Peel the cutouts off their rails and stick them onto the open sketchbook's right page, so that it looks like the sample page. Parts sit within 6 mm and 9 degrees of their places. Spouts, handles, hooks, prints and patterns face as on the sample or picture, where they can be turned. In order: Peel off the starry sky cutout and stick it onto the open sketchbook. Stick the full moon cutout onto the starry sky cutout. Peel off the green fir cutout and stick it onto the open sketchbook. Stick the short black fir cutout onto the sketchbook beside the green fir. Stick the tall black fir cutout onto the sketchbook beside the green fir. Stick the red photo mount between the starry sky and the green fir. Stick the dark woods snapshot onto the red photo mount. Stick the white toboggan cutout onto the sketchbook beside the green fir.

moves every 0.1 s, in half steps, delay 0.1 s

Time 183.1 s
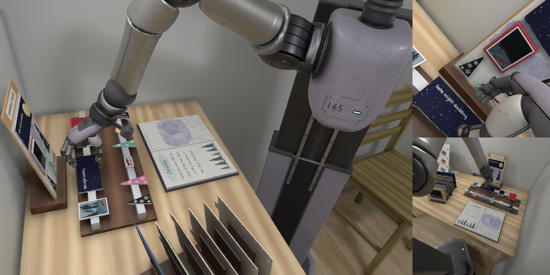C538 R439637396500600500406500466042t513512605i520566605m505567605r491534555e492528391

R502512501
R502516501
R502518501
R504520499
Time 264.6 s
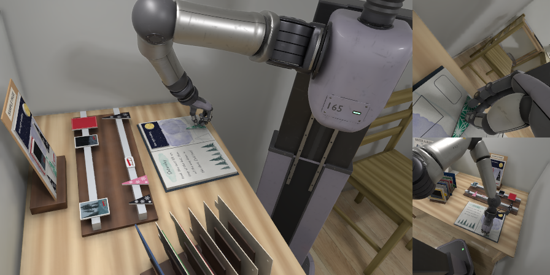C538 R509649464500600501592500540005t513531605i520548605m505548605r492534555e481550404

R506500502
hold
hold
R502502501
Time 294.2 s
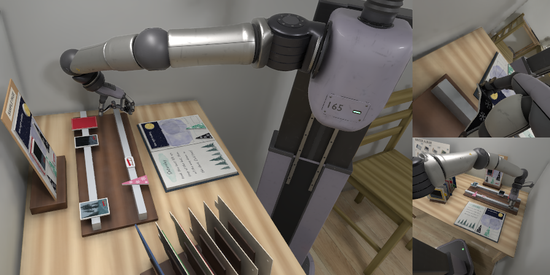C538 R443643459500600500594501534076t512496605i520585606m505584605r492535552e479569413

hold
R518488501t500501500r500500501
R540478505501498498500t500502500
R576476510
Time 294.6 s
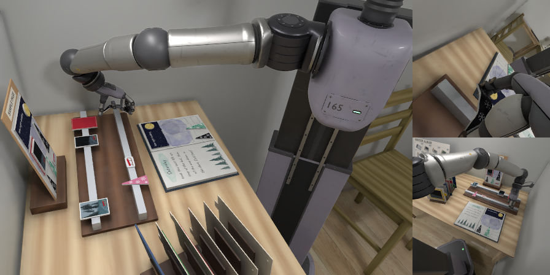C538 R443642459500600500594500534077t512495605i520585606m505584605r492534553e479569412

R607482517502496501500r500500499
R629488520502496501500t500499500
R641492521502494501500
R645494523r500500501
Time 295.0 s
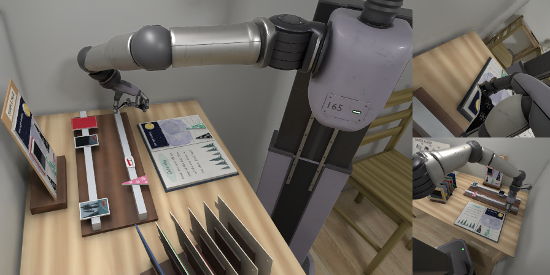C538 R456640461500600500593500536076t512496605i520585606m505584605r492534553e481564402

R645498523501496498500
R637508520501496498500
R625522519501496498500
R592532512t500499500m500501500e496496507
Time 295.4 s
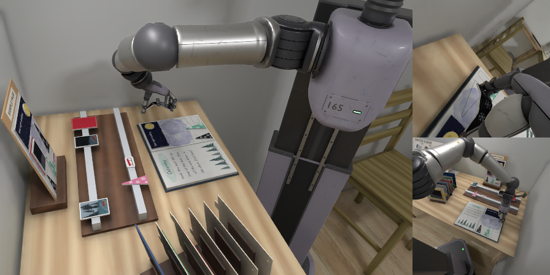C538 R478640465499600500592500538077t512495605i520585606m505584605r492534554e483560394

R558536507e494500515
R526528503500498500500
Rt500502501m500499500
Rt500503501i500499500
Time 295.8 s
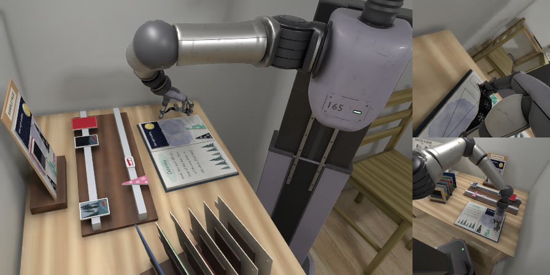C538 R489645467500600500592500539079t512494604i520585606m505585605r492534554e482559395

Rr500500499
Rm500499500
hold
Rt500499500
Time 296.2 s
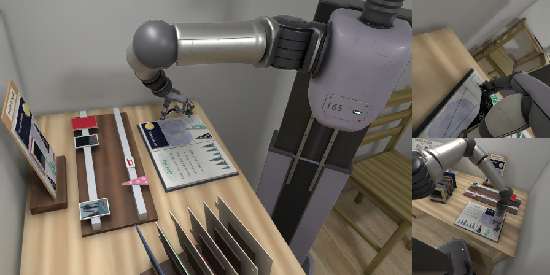C538 R489646467500600500592500540075t512496605i520584606m505584605r492534553e482559395

Ri500501500m500501500
hold
Rt500499500
Rr500500501
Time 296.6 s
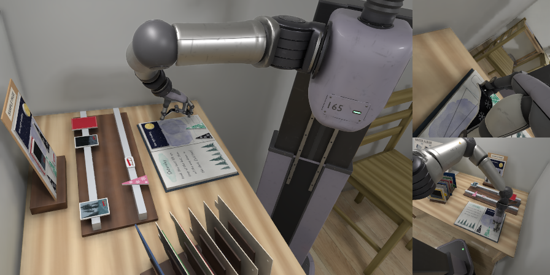C538 R489646467500600500592500540077t512495605i520585606m505584605r492534553e482559395

Rt500501500i500499500m500499500
Rt500502500r500500499
Ri500499500
hold
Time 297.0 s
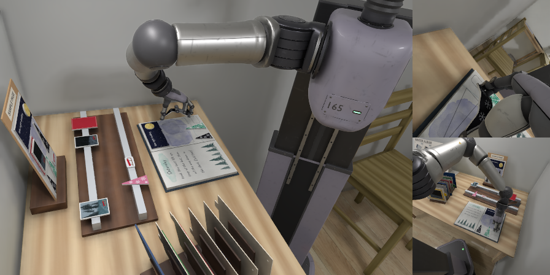C538 R489646467500600500592500540076t512496605i520584606m505584605r492534554e482559395

Rt500499500
R502500501m500501500r500500501
R502504501t500499500i500501500r500500502
R502508501t500499500r500500503
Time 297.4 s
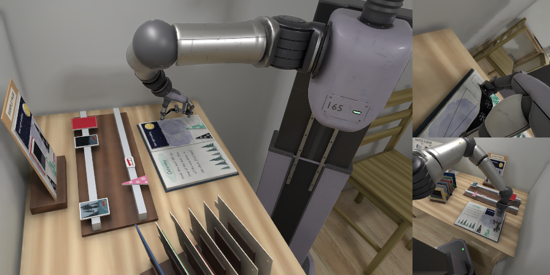C538 R489646467500600500592500540076t512495605i520584606m505584605r492534552e482559395

R500514500t500498500m500501500
R500518500
R502518501
R502516499
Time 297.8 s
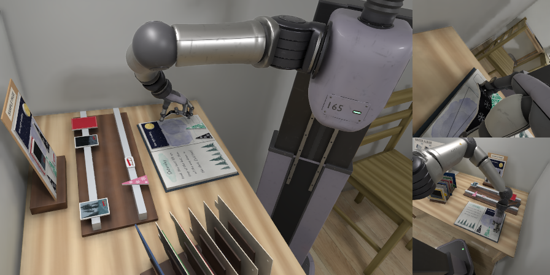C538 R489648467500600500592500540079t512493604i520585606m505585605r492534555e482560396

R502512499
R502508499
hold
hold
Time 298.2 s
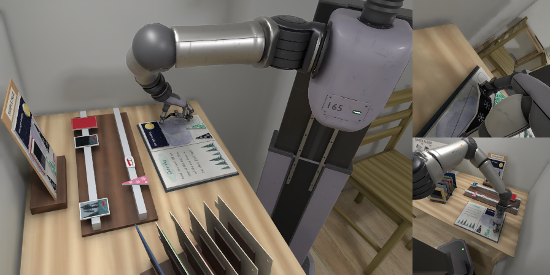C538 R489650467500600500592500540080t512493604i520585606m505585605r492534555e482562397

hold
hold
Rt501496499i500504499m500505500
hold
